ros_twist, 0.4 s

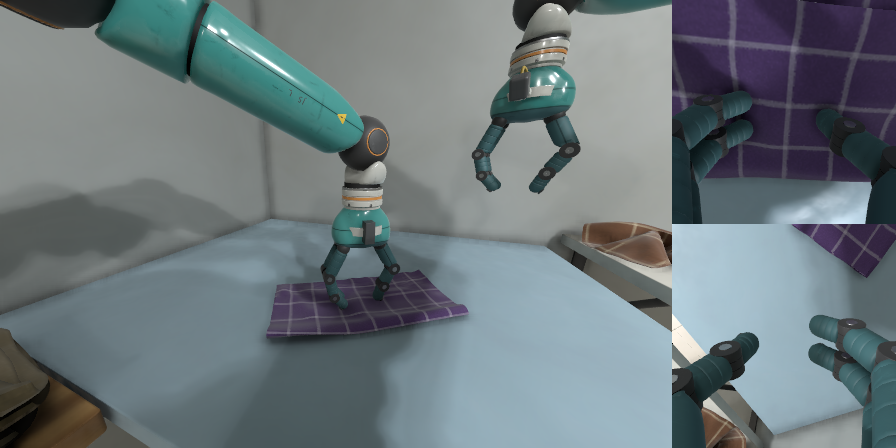R 518 -313 159, -1 -1 -100, 76 65 -1, 36, tips 0 -27 146, 12 26 147, -12 26 147. L 518 -76 -23, 0 -1 -100, 11 -99 1, 46, tips 0 32 145, 12 -31 146, -12 -31 146. Base. Head -5 15. Camera 194 -8 184, 96 -9 -26, -9 -100 0

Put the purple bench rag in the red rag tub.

right_twist: {linear: {x: 0.000, y: 0.000, z: 0.000}, angular: {x: 0.00, y: 0.00, z: 0.00}}
right_gripper: {position: 0.036}
right_thumb: {thumb_x: 0.000, thumb_y: 0.000, thumb_z: 0.000}
right_index: {index_x: 0.000, index_y: 0.000, index_z: 0.000}
right_middle: {middle_x: 0.000, middle_y: 0.000, middle_z: 0.000}
left_twist: {linear: {x: 0.000, y: 0.000, z: 0.002}, angular: {x: 0.00, y: 0.00, z: 0.00}}
left_gripper: {position: 0.037}
left_thumb: {thumb_x: 0.000, thumb_y: -0.013, thumb_z: 0.000}
left_index: {index_x: 0.000, index_y: 0.012, index_z: 0.001}
left_middle: {middle_x: 0.000, middle_y: 0.012, middle_z: 0.001}
cmd_vel: {linear: {x: 0.000, y: 0.000}, angular: {z: 0.000}}
head: {pan: 0.00, tilt: 0.00}
